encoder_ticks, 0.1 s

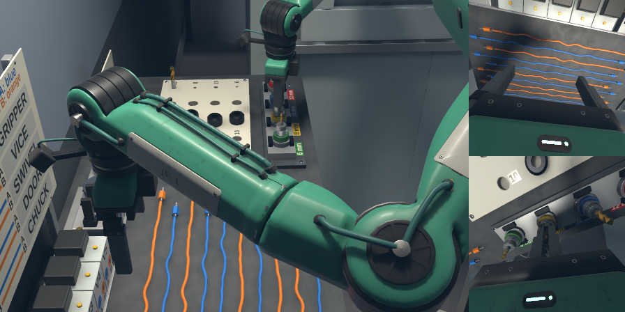R joints 18 62 -56 118 49 -75 66, 380 -331 956, 0 0 -100, -25 -97 0, 7. L joints 49 41 -49 92 61 -101 37, 619 296 1117, 0 0 -100, 0 -100 0, 110. Torso joints 901. Base. Camera 456 890 1676, 2 -81 -59, -100 -1 -2
2252,2759,1412,3389,2601,1196,2796,7,2609,2519,1487,3096,2737,903,2471,110,901,0,0,2048

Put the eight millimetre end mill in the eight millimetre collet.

2253,2759,1412,3388,2603,1196,2796,19,2609,2519,1487,3097,2737,903,2471,110,901,0,0,2048
